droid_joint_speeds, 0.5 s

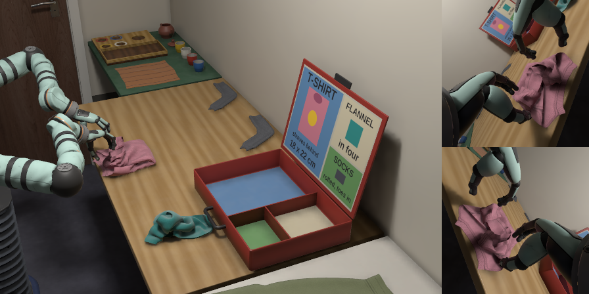R joints 86 59 -63 129 64 -92 94, 536 -75 868, 27 -1 -96, 88 40 24, 49, tips 12 9 104, 18 70 105, 4 70 105. L joints 103 57 -82 126 63 -85 104, 541 45 869, 27 1 -96, -88 40 -24, 49, tips 13 -9 105, 18 -70 106, 3 -70 106. Torso joints 123. Base. Camera 272 -1792 1882, 32 80 -51, 92 -38 -2

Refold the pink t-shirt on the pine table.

[0.22, -0.13, 0.03, -0.65, 0.72, 0.20, -0.61, 0.38, 0.000, 0.000, 0.000, 0.000, 0.000, 0.000, 0.000, 0.000, 0.000, 0.12, -0.10, 0.05, -0.71, 0.78, 0.37, -0.87, 0.38, 0.000, 0.000, 0.000, 0.000, 0.000, 0.000, 0.000, 0.000, 0.000, 0.000, 0.000, 0.000, 0.000]
